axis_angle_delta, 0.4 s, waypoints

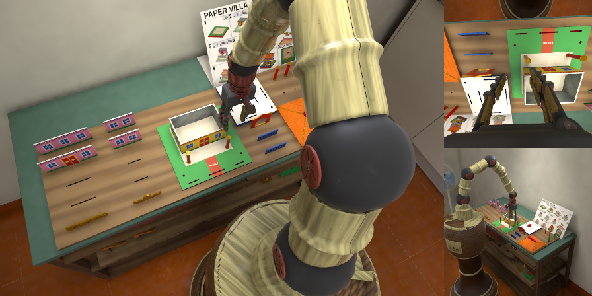R 417 -310 141, 1 0 -100, 42 91 0, 58. Base. Camera 120 173 984, 27 -39 -88, -76 -65 6

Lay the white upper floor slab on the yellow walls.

position: 6.6 -15.2 -1.8; rotation: -0.56 0.82 0.03 0.1; gripper: 8.0
base: 0.0 0.0 0.0
